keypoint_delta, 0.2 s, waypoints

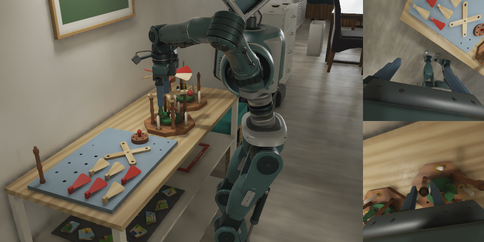R -90 686 2050, -14 99 8, 45 0 89, 33. L -72 455 1174, 0 100 0, 11 0 99, 110. Base. Camera 1613, -1 42 91, 100 3 0

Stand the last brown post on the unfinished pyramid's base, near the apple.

R497452498497500494502500505 L500500500 B500500500
